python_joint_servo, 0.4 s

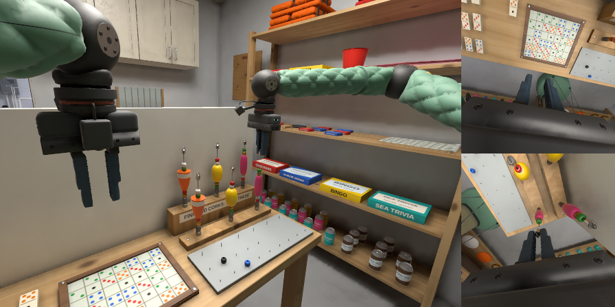R joints 115 35 -103 107 110 -86 -15, 712 -66 235, -1 0 -100, 100 -9 -1, 11. L joints -45 105 62 125 108 -97 51, 568 410 256, 0 0 -100, 5 -100 0, 24. Torso joints 539. Camera 215 438 401, 77 -58 -25, -60 -80 3
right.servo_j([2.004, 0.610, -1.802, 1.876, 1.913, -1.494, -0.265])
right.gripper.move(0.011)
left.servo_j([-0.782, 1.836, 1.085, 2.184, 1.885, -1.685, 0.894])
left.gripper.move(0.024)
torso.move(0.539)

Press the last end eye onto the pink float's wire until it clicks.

right.servo_j([1.997, 0.614, -1.805, 1.881, 1.898, -1.485, -0.264])
right.gripper.move(0.000)
